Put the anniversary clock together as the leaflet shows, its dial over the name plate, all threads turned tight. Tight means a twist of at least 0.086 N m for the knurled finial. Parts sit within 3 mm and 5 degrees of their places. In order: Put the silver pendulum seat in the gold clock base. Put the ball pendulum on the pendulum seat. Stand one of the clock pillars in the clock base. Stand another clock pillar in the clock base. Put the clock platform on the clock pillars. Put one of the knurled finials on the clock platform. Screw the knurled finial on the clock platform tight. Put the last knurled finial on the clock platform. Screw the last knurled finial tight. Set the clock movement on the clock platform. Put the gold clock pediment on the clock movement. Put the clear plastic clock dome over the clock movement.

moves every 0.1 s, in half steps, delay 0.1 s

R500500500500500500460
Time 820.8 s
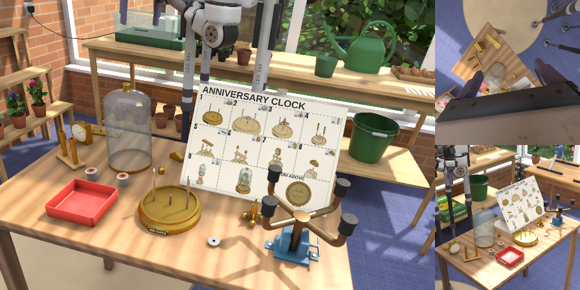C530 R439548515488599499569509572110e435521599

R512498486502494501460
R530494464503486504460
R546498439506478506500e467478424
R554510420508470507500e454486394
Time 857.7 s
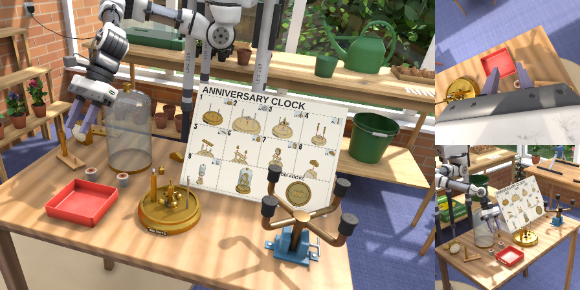C530 R415598423471578445411500546037e417536541

R415528574499520502500e496508564
R425532580496520503500e497512570
R438538585496518503500
R452542590495518504500
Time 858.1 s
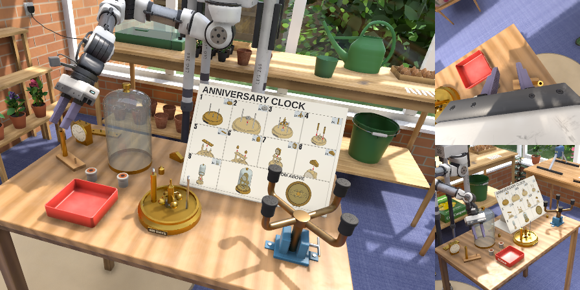C530 R398604439463577448419500559037e416539555

R469544588493518505500
R488540578492514507500
R502532558494510506500
R506522538495508504500
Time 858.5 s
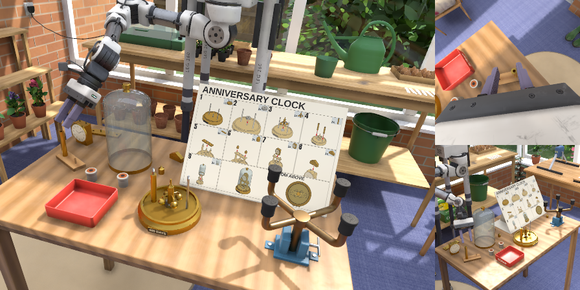C530 R392613456454572449426500567037e417545571

R506512522
R504506509499502502500
hold
hold
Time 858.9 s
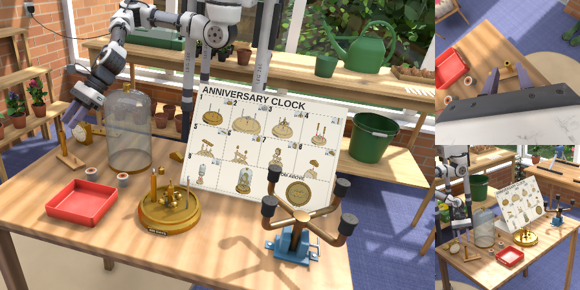C530 R393615460451571449428500569037e418549577

hold
hold
R493520492
R487540483
R484548479
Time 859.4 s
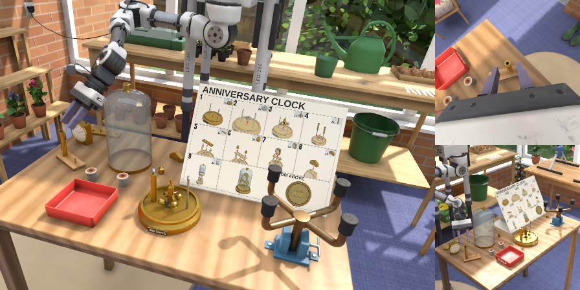C530 R393616459451571449428500569037e418550576

R485542482500500500464
R489530487
R491518492
R495508497
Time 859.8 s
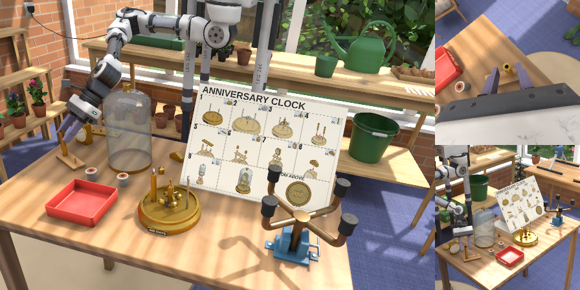C530 R390625456451571449428500569037e417557571

hold
hold
hold
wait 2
R501478498
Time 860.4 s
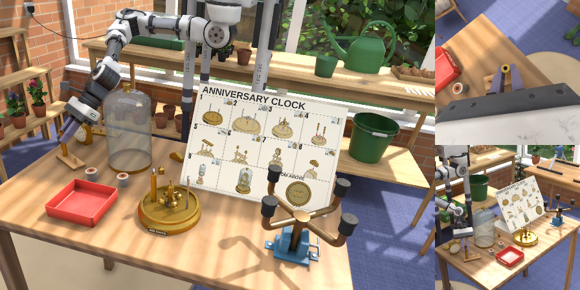C530 R389626455451571449428500570014e416557571

R501454498
R501436489500496500500
R505432475500492500500
R517432450501484498500
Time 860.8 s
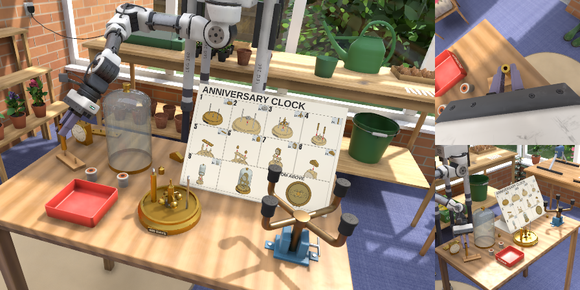C530 R389618455451571449427500569014e416551571

R530434430503476499500
R544438422503472499500
R557446424501470498500
R568452428501468498500
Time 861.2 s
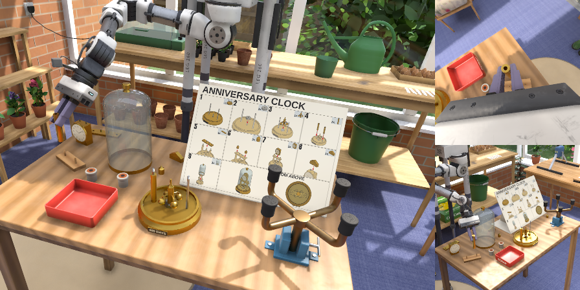C530 R395605442460572443418500557014e416541562

R575458432503468499500
R582462436502468501500
R588468442500468500500
R594472447501470498500
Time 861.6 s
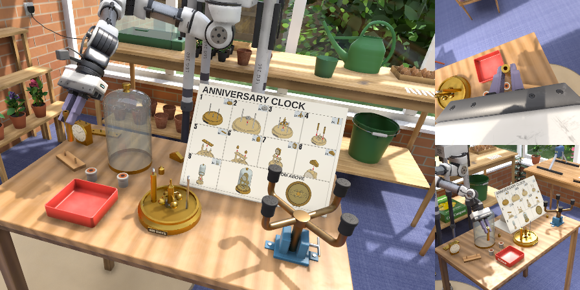C530 R411596427475573437407499536014e417535552

R596476451501470498500e506488453
R600482453500470500500e507488456
R602484457500470500500e507494456
R604488462500472500500e507502451
